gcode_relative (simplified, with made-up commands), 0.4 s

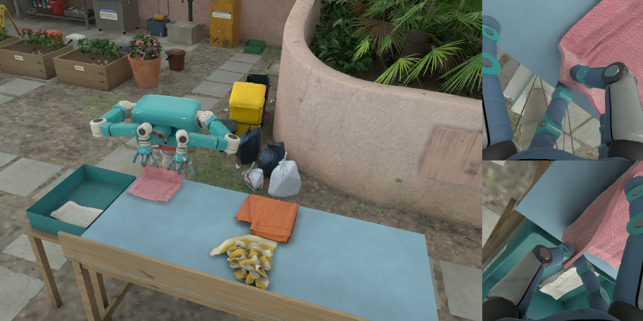R 435 -5 881, 13 -1 -99, 98 -14 13, 0, tips 0 7 119, 76 0 121, 0 18 121, -76 0 122. L 466 214 882, 14 -4 -99, 98 -14 14, 0, tips 0 19 121, 76 0 122, 0 6 123, -76 0 121. Base. Camera 2137 767 2095, -83 -10 -54, -16 99 5

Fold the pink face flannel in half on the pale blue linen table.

T1 G91 G1 X7.3 Y-2.9 Z-3.6 A0.2 B0.4 C0.0 S0.0
T2 G91 G1 X6.6 Y-2.8 Z-3.1 A0.1 B0.9 C-0.1 S0.0
M100 (base) 62.4 0.5 -1.4
